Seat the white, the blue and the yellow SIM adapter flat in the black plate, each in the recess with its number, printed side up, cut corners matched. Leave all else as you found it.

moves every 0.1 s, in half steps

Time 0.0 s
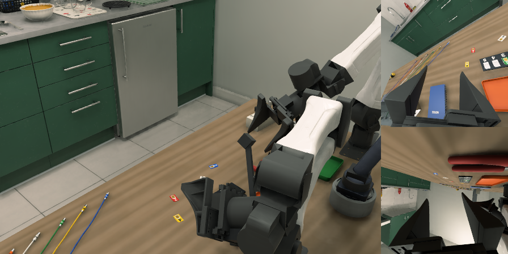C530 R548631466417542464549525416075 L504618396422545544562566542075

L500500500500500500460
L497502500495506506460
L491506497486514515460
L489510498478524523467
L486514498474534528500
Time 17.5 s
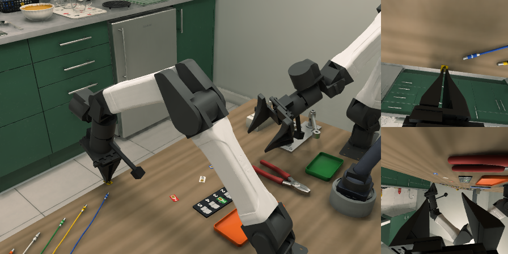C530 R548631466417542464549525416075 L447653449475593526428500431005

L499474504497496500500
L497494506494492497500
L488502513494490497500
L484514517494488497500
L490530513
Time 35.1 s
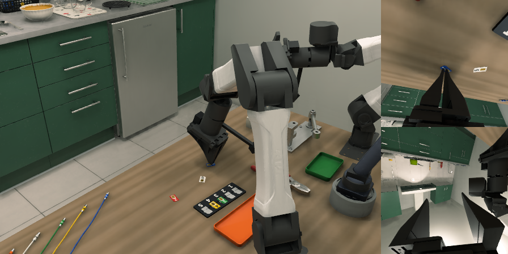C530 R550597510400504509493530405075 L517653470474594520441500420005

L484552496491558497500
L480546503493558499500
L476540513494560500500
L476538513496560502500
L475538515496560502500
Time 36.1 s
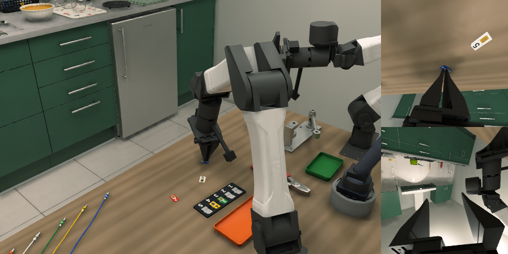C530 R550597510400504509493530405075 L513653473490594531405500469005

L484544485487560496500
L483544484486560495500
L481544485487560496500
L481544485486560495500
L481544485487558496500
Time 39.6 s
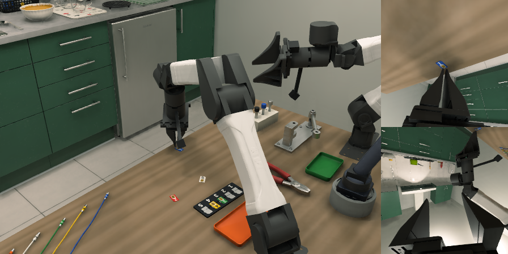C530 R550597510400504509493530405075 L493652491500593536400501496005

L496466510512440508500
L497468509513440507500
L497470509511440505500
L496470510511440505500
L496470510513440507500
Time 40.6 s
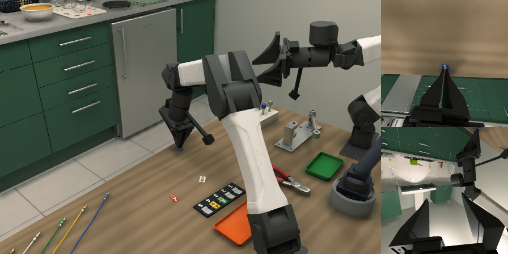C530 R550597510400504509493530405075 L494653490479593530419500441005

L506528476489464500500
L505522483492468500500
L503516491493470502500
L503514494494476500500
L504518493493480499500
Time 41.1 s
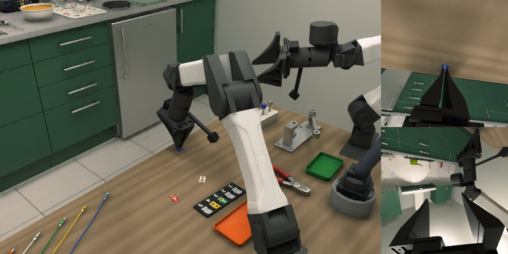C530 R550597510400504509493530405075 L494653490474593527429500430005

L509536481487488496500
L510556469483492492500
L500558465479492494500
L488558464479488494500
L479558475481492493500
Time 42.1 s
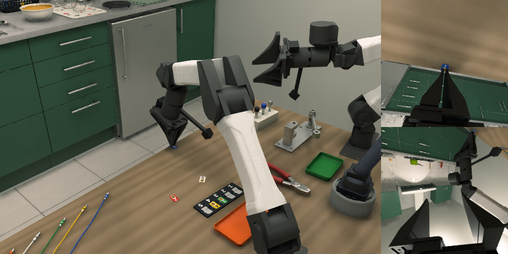C530 R550597510400504509493530405075 L488653493473593526434501425005

hold
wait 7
L495560479
L491560480
hold
L494560480
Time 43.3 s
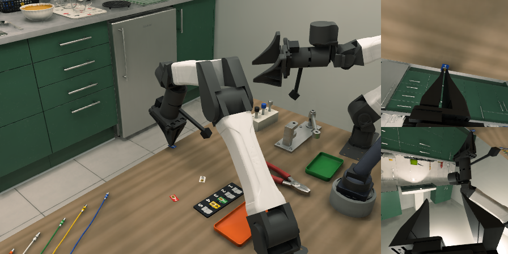C530 R550597510400504509493530405075 L487654494473593526434501425005

L506566473481502491500
L516564468479502491500
L516538474484502493500
L512506481490502496500
L508474491497502500500
L503452497501502501516
L500470494499504499500
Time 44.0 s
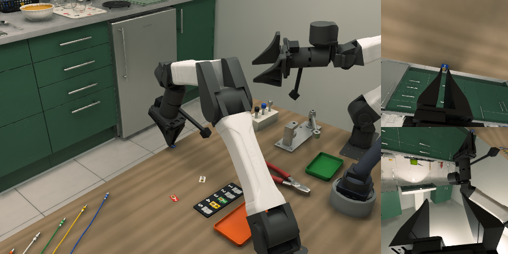C530 R550597510400504509493530405075 L487653494473593525434501425020

L497494494494506495500
L489504503494508495500
L483514509494510495500
L485528505
L490540493
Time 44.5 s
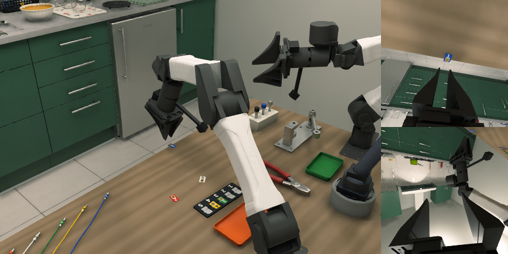C530 R550597510400504509493530405075 L484650497472592528432502426021

hold
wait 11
L513524493493506496500
L522532494489510498500
L524536492487510496500
L521540489
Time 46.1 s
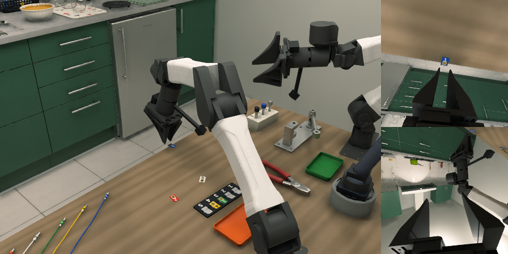C530 R550597510400504509493530405075 L485652496473593526431500428021

L519542488
L517542488486506495500
hold
hold
hold
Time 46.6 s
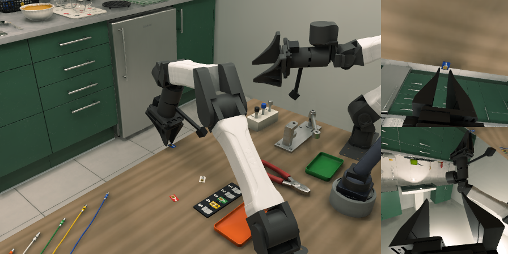C530 R550597510400504509493530405075 L486655496475594524430499428021

L510522493
hold
hold
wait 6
L507486498499504501500
L504456504504504504500
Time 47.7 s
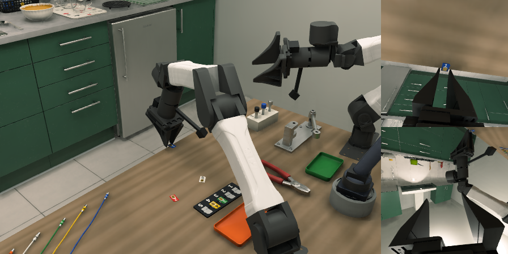C530 R550597510400504509493530405075 L486655496475594524430499428021

L503450506507504504500
L503450506
hold
hold
hold
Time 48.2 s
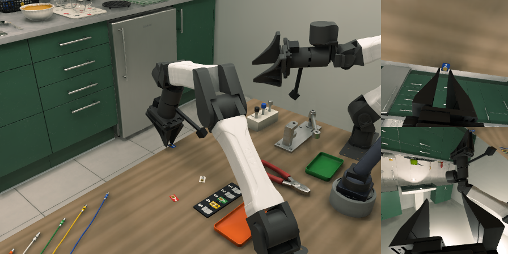C530 R550597510400504509493530405075 L486654496474594524430499428021

hold
hold
hold
hold
hold
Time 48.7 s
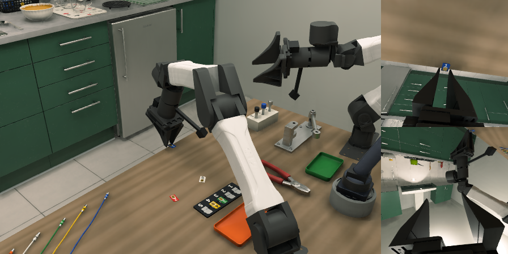C530 R550597510400504509493530405075 L486654496474594524430499428021

hold
L506454503504504504500
L506456500
hold
hold
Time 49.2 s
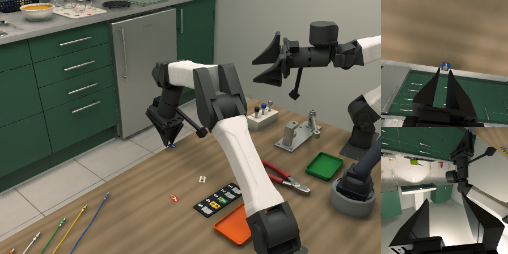C530 R550597510400504509493530405075 L486654496474594524430499428021

hold
hold
hold
hold
hold
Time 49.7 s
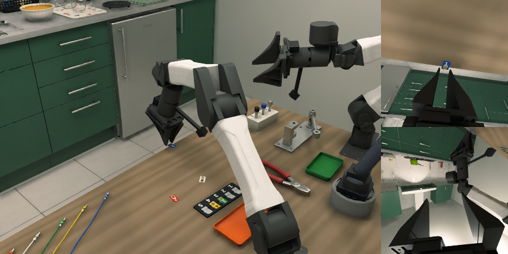C530 R550596510400504509492530405075 L486653496474593525430500428021

hold
hold
hold
hold
L507464498503504503496
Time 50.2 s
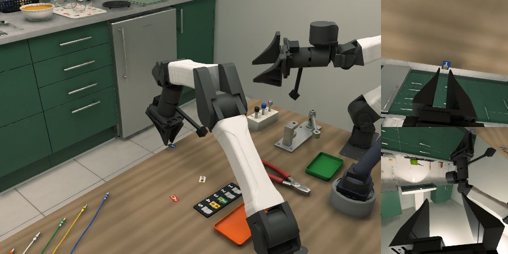C530 R550596510400504509492530405075 L486653496474593525430500428019

hold
L507464498503504503496
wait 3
L504454504504504504500
L500442508507504507500
L500430508513500512500
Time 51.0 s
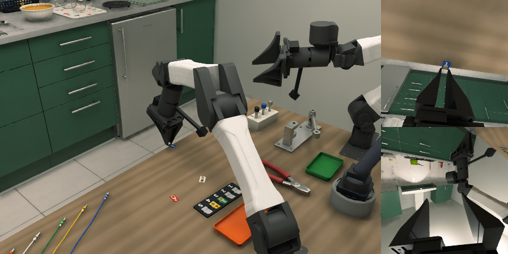C530 R550596510400504509492530405075 L486653496474593525430500428014

L504420501519496518500
L522410480522496521500
L541410456525496523500
L556420440525496523500
L567436429525496523500
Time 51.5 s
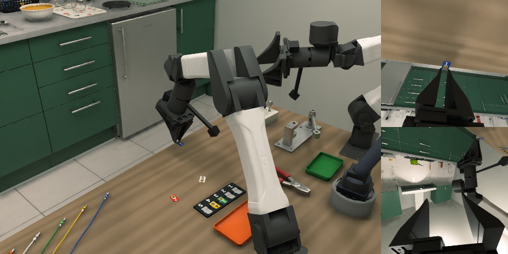C530 R550596510400504509492530405075 L494644485469591528430498429014

L571452424522496523500
L571466422520496522500
L568476419520494522500
L567482417519494521500
L567484417520492519500
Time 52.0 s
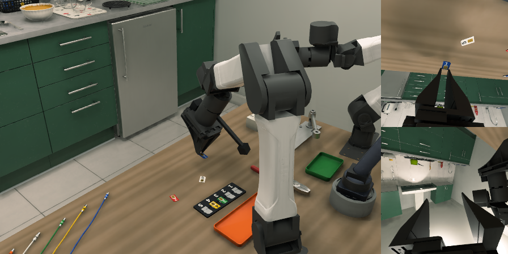C530 R550596510400504509492530405075 L510642466462587533429495430014

L570486417520492519500
L573492417520492519500
L573500420520492519500
L564510429520494516500
L552518442517494514500
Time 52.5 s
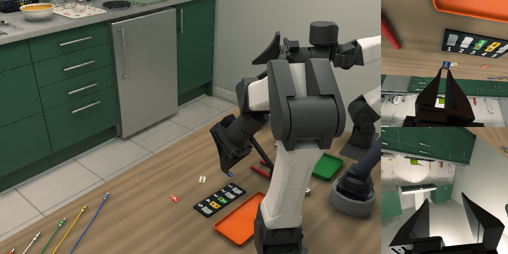C530 R550596510400504509492530405075 L526644448457581539427493432014

L533522459514494511500
L519520477512494508500
L507512493
hold
hold
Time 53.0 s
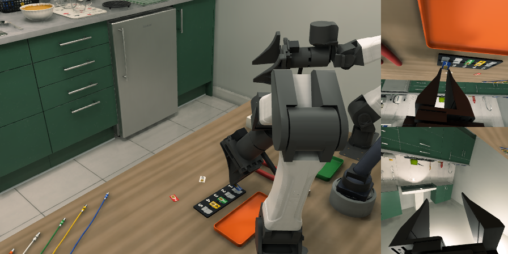C530 R550596510400504509492530405075 L530648442454580539427492432014

hold
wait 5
L496502510506496500500
L495508514504494498500
L495514511501494499500
L496518510499494499500
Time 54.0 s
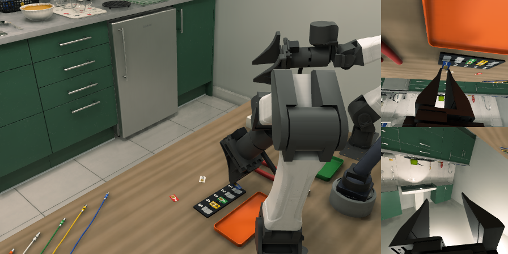C530 R550596510400504509492530405075 L530648443454580539428492431014

L496516507
L496510510501494499500
L496504510
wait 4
L496504510504496498500
L496506510503496500500
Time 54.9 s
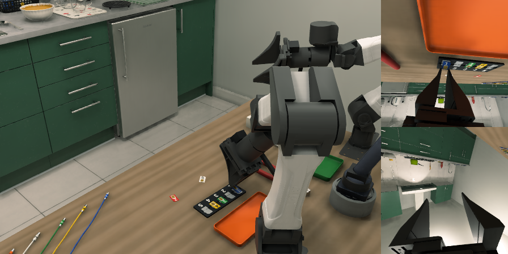C530 R550596510400504509492530405075 L530650442454581536428490431014

hold
hold
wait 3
L506506497499496499500
L512510487494496497500
L515510484493496496500
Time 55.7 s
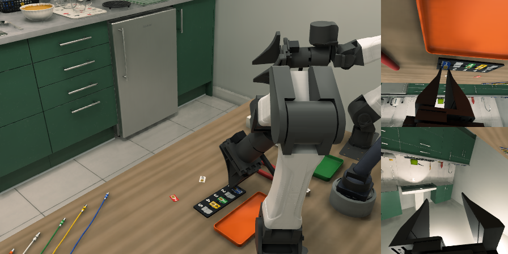C530 R550596510400504509492530405075 L530651442454581536428490431014

hold
hold
L507510484
hold
hold
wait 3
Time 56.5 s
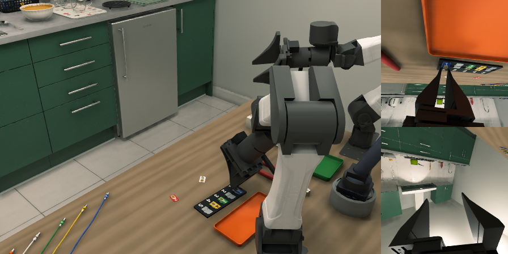C530 R550596510400504509492530405075 L531651442454582535429491430014

L505510486493498499504
hold
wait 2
L505500489493502493500
L507486496495508482500
L510476498496512472500
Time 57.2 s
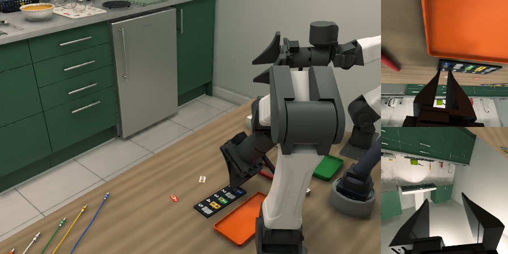C530 R550596510400504509492530405075 L531651441455582534429491430018

L513468498498514468500
L513464501499514469500
L513468501501512476500
L510476498
L508482497500508489500
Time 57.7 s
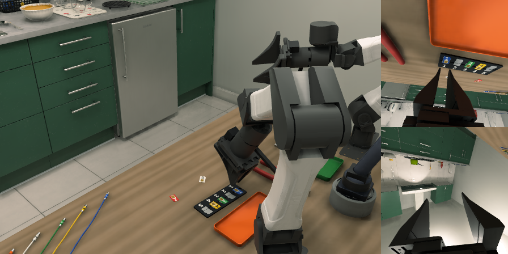C530 R550596510400504509492530405075 L531648441468588535427501432018

hold
hold
hold
hold
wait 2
L497482500500494497489
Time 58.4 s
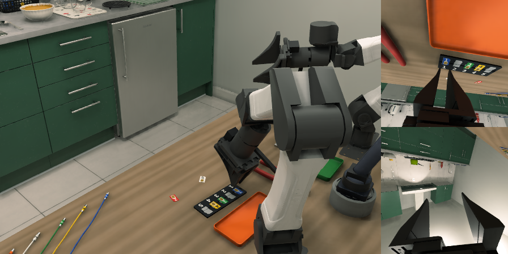C530 R550596510400504509492530405075 L532648441470589535426502433018

L494482497499486499500
L490482493496478499500
L488484492496470499500
L479480494493460499500
L472474498491450497500
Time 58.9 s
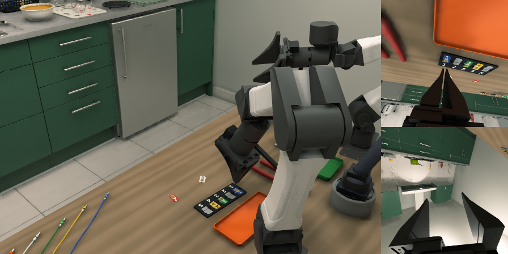C530 R550596510400504509492530405075 L531646441469590532431502427005

L462472508493444496500
L457472514494442495500
L457478514494440495500
L456486511493440493500
L455494513491440492500
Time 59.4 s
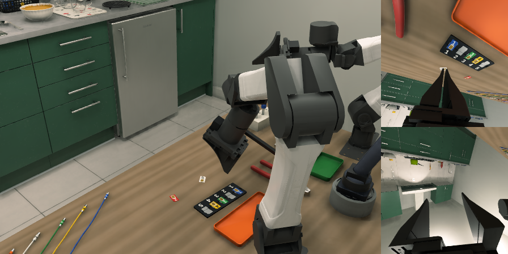C530 R550596510400504509492530405075 L525642445465591521456504410005

L454498514491442492500
L452500513493442493500
L454504514493442493500
L455506513493440493500
L455510515493440493500
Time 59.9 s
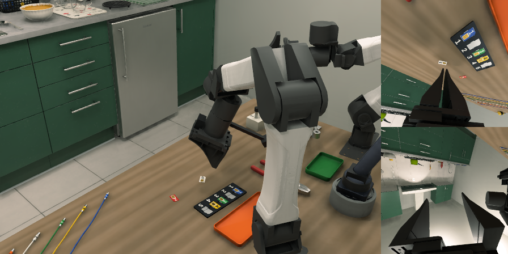C530 R550596510400504509492530405075 L517642449466594509485504401005

L454516514491440495500
L458522513493442496500
L463526507493448496500
L470528502491456497500
L477524498493466499500
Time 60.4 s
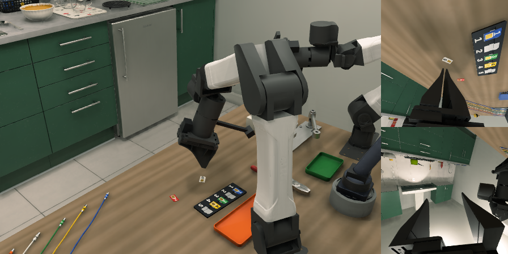C530 R550596510400504509492530405075 L510645453469595497514502401005

L483518498
L489510498494484500500
L490506496
hold
hold
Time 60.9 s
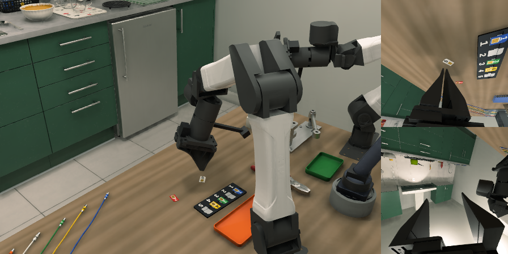C530 R550596510400504509492530405075 L509647453470595494522500402005

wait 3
L494520503500494500500
L499536507504494498500
L499548507504494496500
L500556503
L500554500
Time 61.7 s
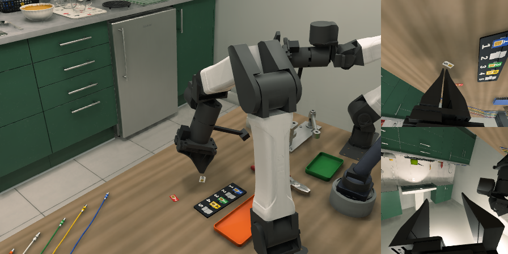C530 R550596510400504509492530405075 L510650453470595494523501403005

L501544499501496496500
L505536491496498496500
L509534484490502496500
L510540490491508495500
L506546500494516495500
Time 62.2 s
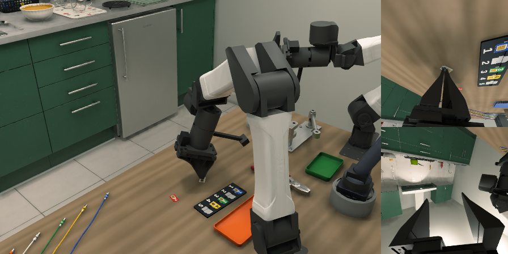C530 R550596510400504509492530405075 L510654453470595493522500403005

L496546510498528496500
L486542520501540499500
L480528527506550503500
L477516533510554504500
L477514530510556504500
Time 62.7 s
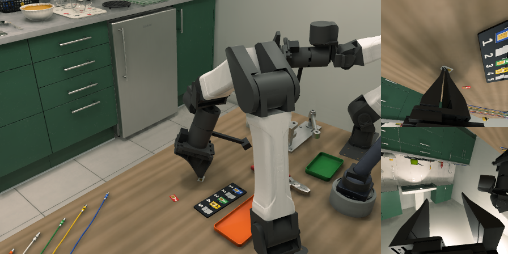C530 R550596510400504509492530405075 L509654454469595500501500400005

L478514529510556504500
L481514523507556504500
L485516519506556503500
L485516516504556501500
L486518515503558503500
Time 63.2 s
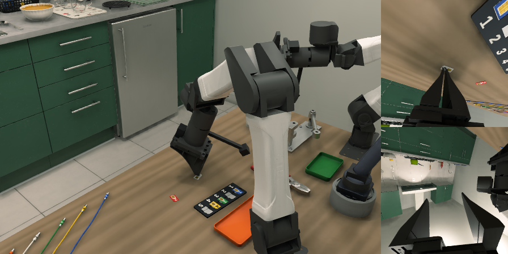C530 R550596510400504509492530405075 L507653457470595510471501404005

L487532507499558499500
L489542503494558497500
L483538512497558497500
L478532520500558500500
L477530522500558500500
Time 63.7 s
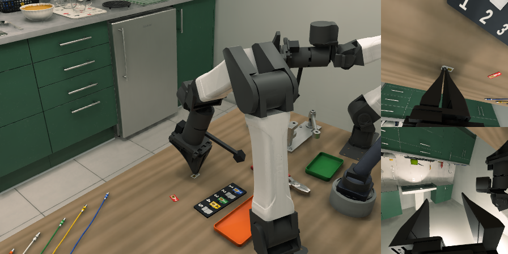C530 R550596510400504509492530405075 L505654458474595518444501417005

L475530523500558503500
L477530522500558503500
L478530520500558503500
L478530518499558501500
L479530516500560500500
